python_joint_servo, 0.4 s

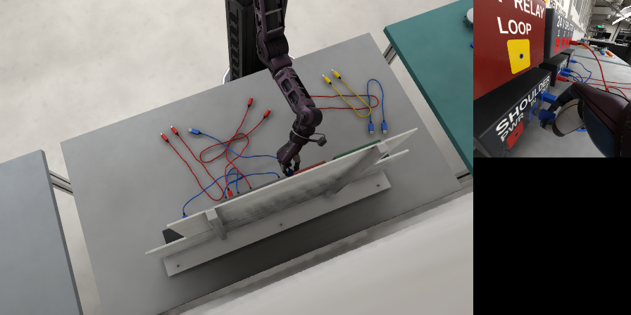R joints 19 9 13 70 -41 -64 111, 528 -419 898, 53 -19 -82, -26 -96 5, 5, tips 15 26 104, 13 50 105, 6 38 53, -8 36 46, -18 35 43. Torso joints 823. Base. Camera 660 -744 2058, -24 18 -95, 65 76 -2
arm.servo_j([0.337, 0.162, 0.227, 1.228, -0.708, -1.116, 1.942])
arm.gripper.move(0.005)
arm.move_thumb(0.015, 0.026, 0.104)
arm.move_index(0.013, 0.050, 0.105)
arm.move_middle(0.006, 0.038, 0.053)
arm.move_ring(-0.008, 0.036, 0.046)
arm.move_little(-0.018, 0.035, 0.043)
torso.move(0.823)
base.move(0.000, 0.000, 0.000)

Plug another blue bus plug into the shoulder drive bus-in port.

arm.servo_j([0.382, 0.158, 0.228, 1.164, -0.742, -1.125, 1.983])
arm.gripper.move(0.000)
arm.move_thumb(0.015, 0.037, 0.101)
arm.move_index(0.015, 0.038, 0.101)
